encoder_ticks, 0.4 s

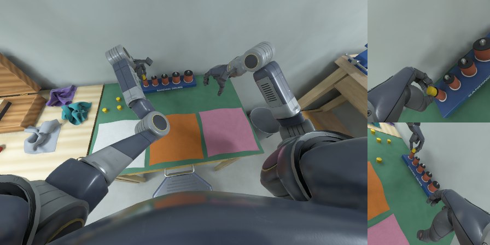R joints 56 58 -61 104 60 -84 2, 506 -209 963, 0 0 -100, 87 49 0, 70, tips 15 4 125, 24 89 125, 6 89 125, -10 40 66, -22 39 59. L joints -29 62 52 63 -30 -68 -27, 693 143 911, 6 2 -100, -99 14 -6, 6, tips 12 -37 123, 26 -62 126, 6 -54 123, -11 -43 55, -22 -42 50. Torso joints 552. Base. Head -8 61. Camera 100 -10 1395, 48 -7 -87, -14 -99 0
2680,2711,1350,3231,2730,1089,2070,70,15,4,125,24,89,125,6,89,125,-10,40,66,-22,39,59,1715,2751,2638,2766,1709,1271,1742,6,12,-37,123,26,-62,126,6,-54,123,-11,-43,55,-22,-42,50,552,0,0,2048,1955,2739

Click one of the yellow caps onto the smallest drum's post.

2680,2710,1350,3230,2729,1089,2069,70,15,4,125,24,90,125,6,89,125,-10,40,65,-22,39,59,1714,2752,2638,2766,1709,1268,1743,13,11,-32,122,25,-66,125,6,-59,122,-10,-43,56,-22,-42,50,552,0,0,2048,1955,2739
